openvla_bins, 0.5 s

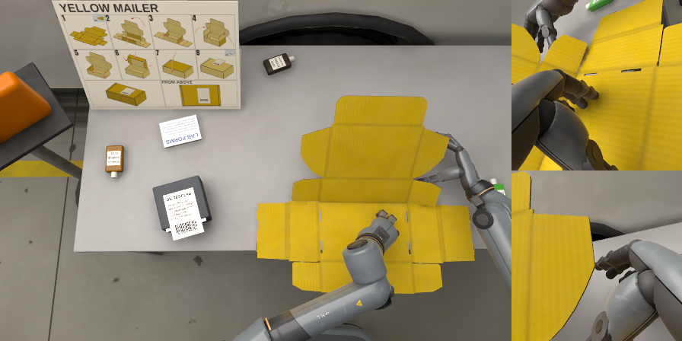R 450 -34 1014, -75 -17 64, 29 -95 8, 96, tips 14 -20 119, 29 106 123, 6 107 125, -18 107 121. L 300 179 983, -4 27 96, -75 63 -21, 96, tips 17 13 122, 29 -106 123, 6 -106 125, -18 -107 121. Base. Camera 1014, 1 -25 -97

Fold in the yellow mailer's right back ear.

146 131 129 136 138 134 255 130 132 129 128 128 128 128 128 128 128 128 128 128 128 128 128 128 128 255 128 128 128 128 128 128 128 127 128 128 128 128 128 128 128
